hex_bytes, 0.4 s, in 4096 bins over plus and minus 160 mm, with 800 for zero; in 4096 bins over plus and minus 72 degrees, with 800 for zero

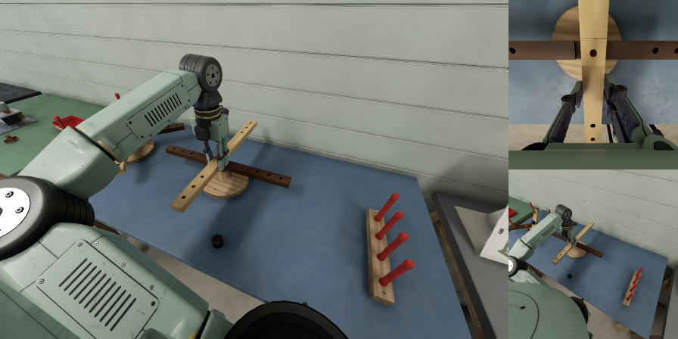R -115 359 436, 0 100 -1, 92 0 -38, 31. Base. Head 23 42. Camera 503, 0 67 74, 100 0 0

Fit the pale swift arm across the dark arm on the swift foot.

7FB7668F1800800800D45800800800800800
